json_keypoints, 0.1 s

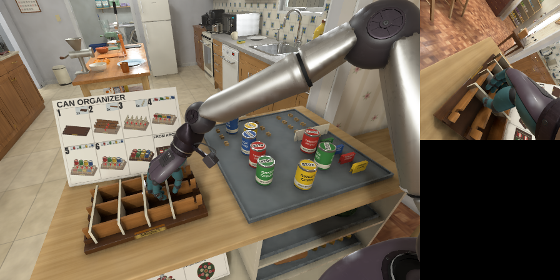R 451 393 84, 14 1 -99, -19 98 -2, 20, tips 15 30 124, 21 65 125, 4 65 126, -12 65 121, -26 72 109. Base. Camera 32 382 528, 79 -22 -57, -30 -95 -5
{"arm": {"points": [434.3, 392.0, 202.8, 454.9, 373.8, 84.3, 447.1, 412.9, 83.7], "thumb": [15.3, 29.7, 124.5], "index": [21.2, 64.7, 125.1], "middle": [3.6, 64.5, 125.6], "ring": [-12.5, 65.1, 121.4], "little": [-26.3, 72.0, 108.7]}, "base": [0.0, 0.0, 0.000]}

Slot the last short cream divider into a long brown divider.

{"arm": {"points": [447.5, 349.5, 244.9, 466.9, 329.5, 126.4, 461.4, 370.0, 125.7], "thumb": [15.3, 29.2, 124.4], "index": [21.1, 65.3, 125.1], "middle": [3.7, 65.1, 125.6], "ring": [-12.5, 65.3, 121.3], "little": [-27.3, 67.0, 108.7]}, "base": [-0.1, 0.1, 0.000]}
